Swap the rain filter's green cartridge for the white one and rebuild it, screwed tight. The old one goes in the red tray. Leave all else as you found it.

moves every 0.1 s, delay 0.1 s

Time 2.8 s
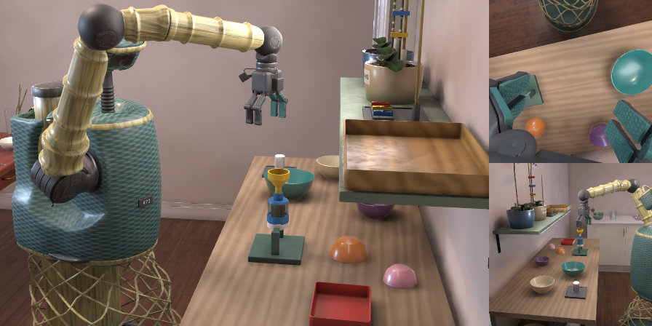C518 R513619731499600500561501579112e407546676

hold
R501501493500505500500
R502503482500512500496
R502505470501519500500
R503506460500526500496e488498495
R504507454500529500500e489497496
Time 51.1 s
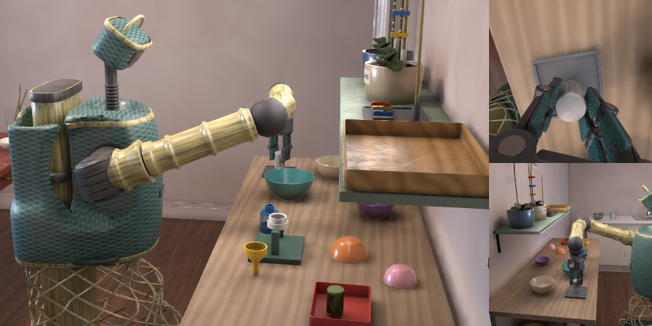C518 R531676846500600500582500443036e514614727

R499458489500503500500e493481490
R498458476500505500500e493480477
R497467464500506500500e493483465
R498479454500506500500e494487455
R497489450500506500500e494493451
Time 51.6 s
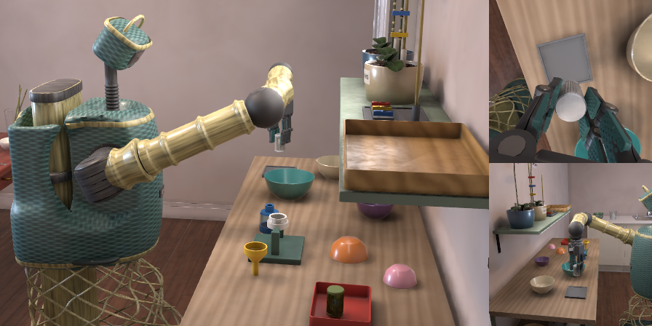C518 R530658834500600500577500437036e511606717

R497495447500506500500e493496449
R497497447500506501500e491498449
R497497446499506501500e489499449
R497497446499506501500e487500450
R497497446499506500500e485501451
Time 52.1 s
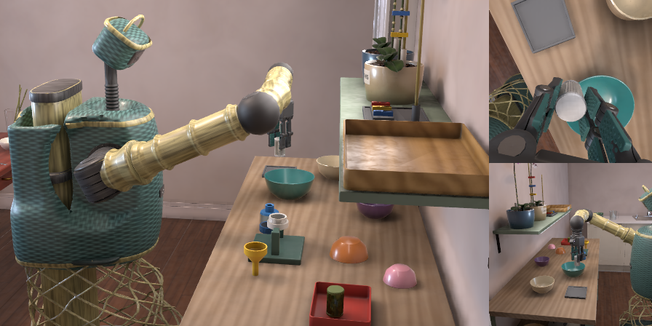C518 R528655802500600500569500428036e504603683

R497497446499507500500e482501450
R497498447500506501500e480502451
R497498447500506501500e479504452
R497497447499506500500e477505454
R497497447499506500500e475505456
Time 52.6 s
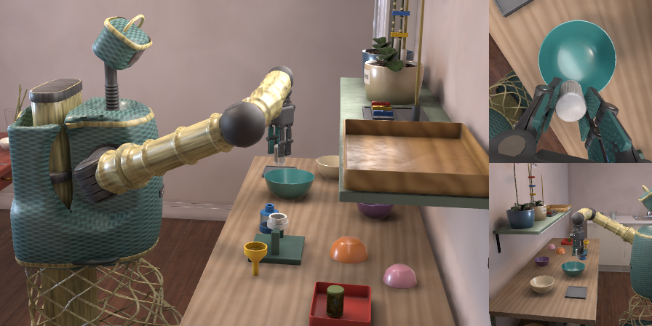C518 R526654773501600501560500420036e492605656

R497497447499506501500e474507456
R497497446499507501500e472508457
R497497446499507500500e470509458
R496497447499506500500e469509460
R497497448499506501500e468509462
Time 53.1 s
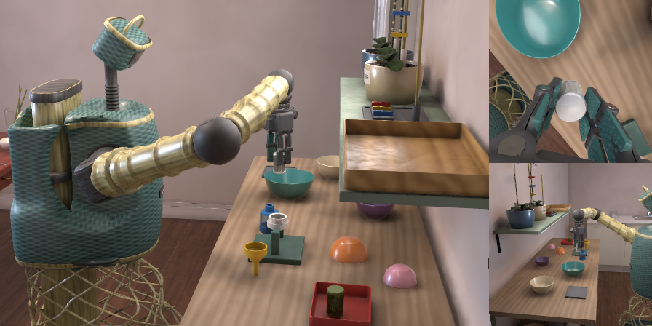C518 R524652746501600500551500414036e480609637

R497497447500506501500e467512464
R497497447500506500500e466513466
R497496447499506500500e466512469
R497496448499506500500e466512471
R497497448499506500500e466513473
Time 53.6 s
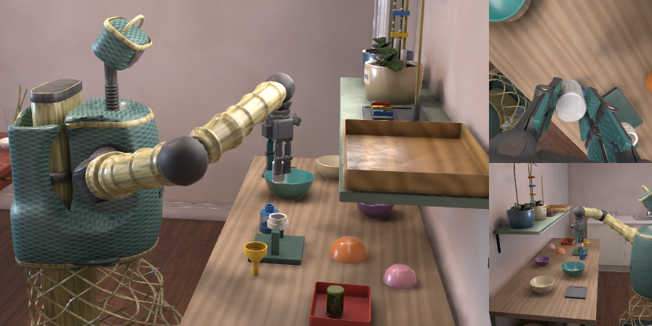C518 R521650717500600501541501409036e461615618

R497497447499506500500e466514475
R497497448499506501500e467515477
R497497448499506500500e467515479
R497497448499506500500e468515481
R497500448499507500500
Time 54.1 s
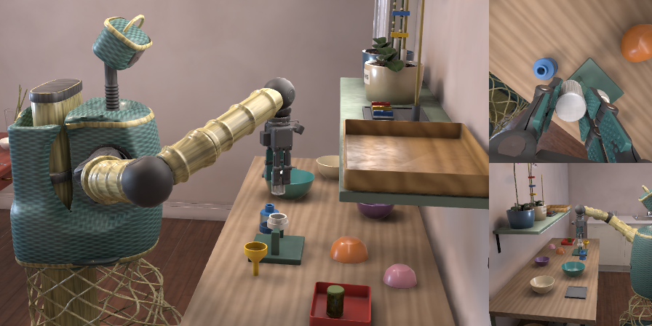C518 R519649688500600500530500405036e441623604

R498506454499507500500
R499514470499505500500
R499518486500504500500
R500513496
hold
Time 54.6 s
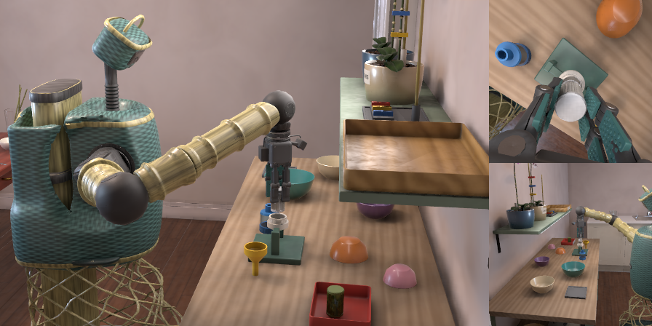C518 R518655670500600501520501402036e428631597

R500499502499500500500
hold
R500500501
R500505501
R500510502
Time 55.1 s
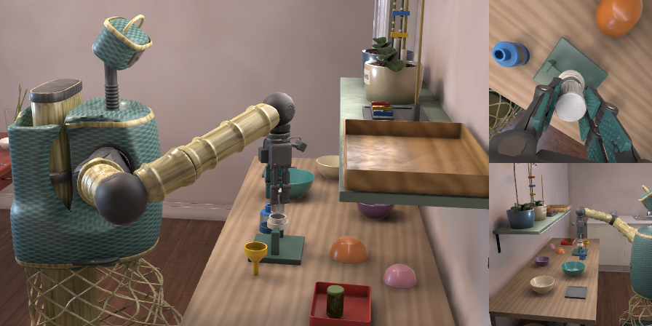C518 R518656670500600500520500402036e428631598

R500512501
R501512501
R501512501
R500511500
R499509500e499508498
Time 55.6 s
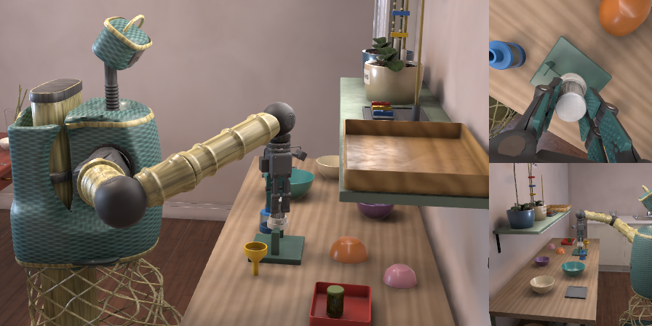C518 R519662671500600500520500402036e428633597

R499506501
R500503501
hold
hold
R500503501500500501518
hold
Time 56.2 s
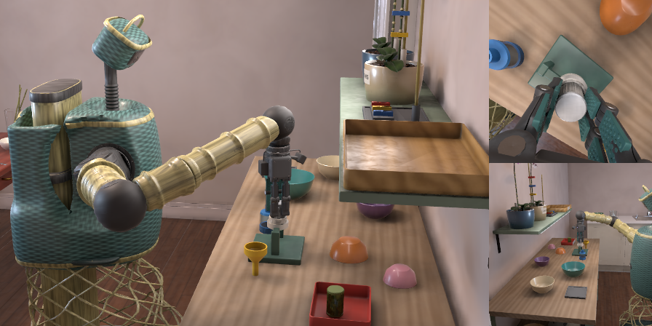C518 R518664671501600500520500402036e427635597

hold
hold
R500496500
R500490500
R500483501
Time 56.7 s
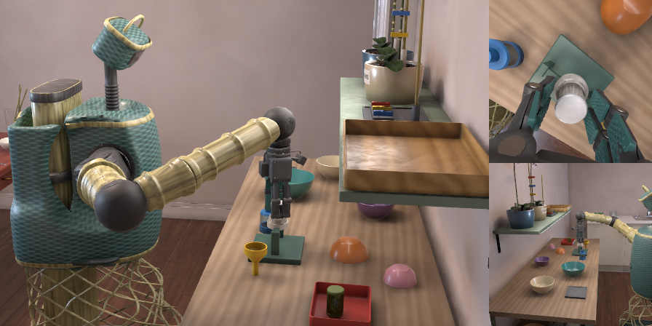C518 R518663670500600500520500402054e428634597

R500476501
R499468503500500500504
R499461507500499500500
R498467519500497500511
R497482533500497500500e518486510
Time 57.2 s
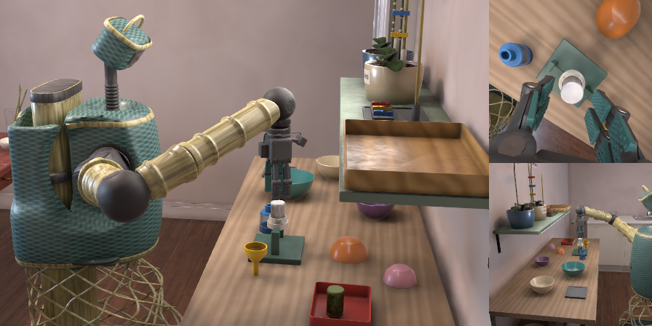C518 R518647673500600500521500402061e431627600

R496500542500497500506e522491511
R496515544500497500500e521495510
R495522543500497500506e521496510
R495524543500497500500e521496510
R496526540501497500506e521499510
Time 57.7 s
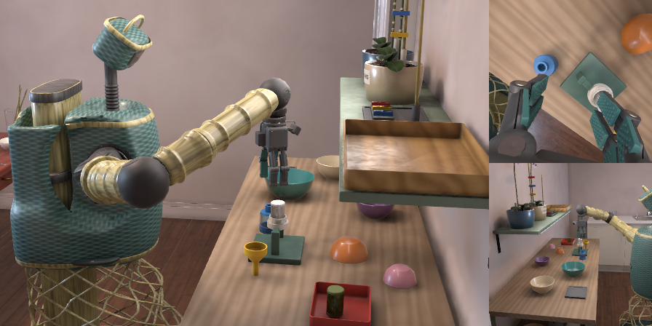C518 R516650693500600499526499404077e441623604

R496530535501497500500
R497531525501497500500
R499526514
R500518505500499500500
R500507502500499500500
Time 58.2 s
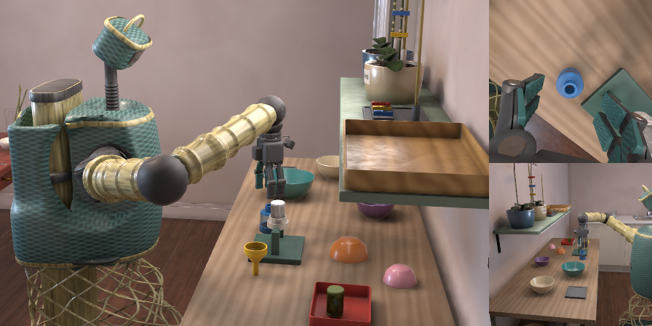C518 R515666709500600500531500405083e450624608

R500501501501499500503
hold
R499500500500500500500
R500500500
hold
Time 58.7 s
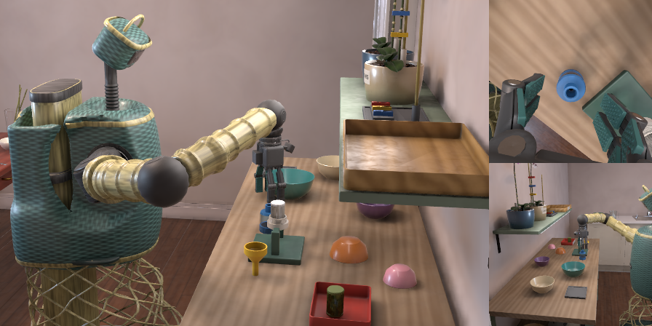C518 R515667709500600500532500405083e450625608

hold
hold
hold
R499510501
R500521501500500500493e501511497
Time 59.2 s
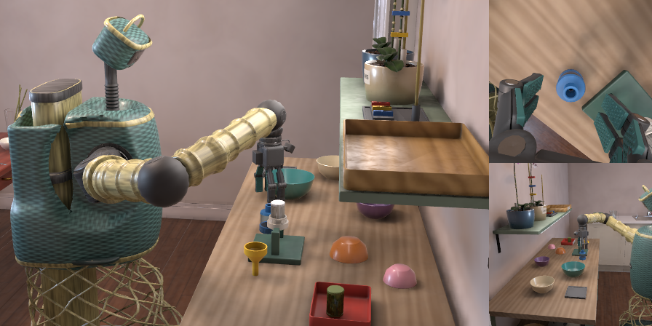C518 R515668709500600500532500405086e450625608

R500529500e502515497
R500533500500500500491e501514497
R500530500e500512497
R500525500e501509499
R500516500e500505499
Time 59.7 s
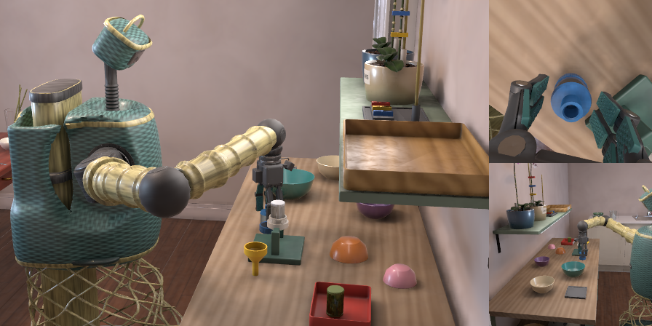C518 R515683709500600500532500405073e451632607

R500508500e500504499
hold
hold
hold
R500499501500500500471
hold
